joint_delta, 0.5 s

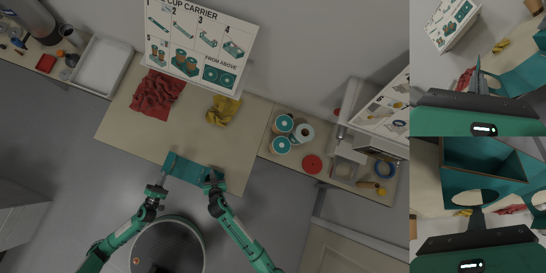R joints 60 33 -76 99 32 -50 -136, 700 -54 858, 67 38 -64, -50 87 -1, 0. L joints 0 13 -24 119 -43 -37 -4, 604 163 904, 100 0 0, 0 -59 -81, 2. Torso joints 608. Base. Camera 662 -25 1973, 18 7 -98, 37 -93 0

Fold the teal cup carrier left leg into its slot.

R499499498498502499499500 L572532367473421397248498 B500500500
